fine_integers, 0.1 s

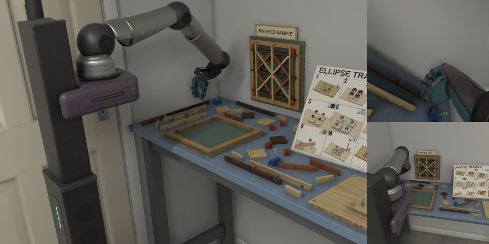R 652 285 928, 0 17 -99, 0 99 17, 20, tips 15 29 125, 23 65 125, 6 65 125, -10 40 67, -21 39 60. Base. Camera -475 -1225 1508, 53 78 -35, 81 -59 -8
65162,28473,92774,57,-31288,-2631,2038,1505,2924,12450,2347,6461,12531,596,6463,12542,-984,3993,6655,-2143,3906,5995,0,0,0

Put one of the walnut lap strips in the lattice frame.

63849,28097,94952,54,-31283,-2309,1486,1505,3524,12350,2347,6261,12531,596,6163,12442,-984,3993,6555,-2143,3906,5895,2,-12,2
